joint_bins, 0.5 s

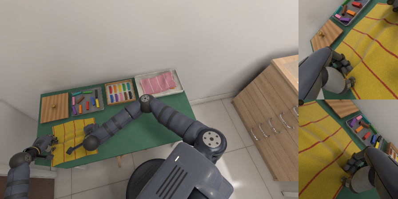R joints 75 -1 -95 85 -140 93 -78, 527 99 16, 0 0 -100, 97 -24 0, 17, tips 16 34 124, 21 64 125, 4 67 126, -12 60 121, -28 62 109. L joints 65 53 -73 79 90 -50 -23, 621 287 15, 0 0 -100, -74 67 0, 14, tips 16 -34 123, 21 -62 125, 4 -65 125, -12 -59 122, -28 -61 109. Torso joints 589. Base. Camera 146 45 924, 33 -34 -88, -68 -73 3

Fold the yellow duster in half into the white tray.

127 127 127 130 128 130 131 42 128 128 128 128 128 128 128 128 128 128 128 128 128 128 128 126 132 129 132 128 129 128 33 127 127 130 128 129 129 128 127 128 128 132 128 128 133 128 128 128 128 128
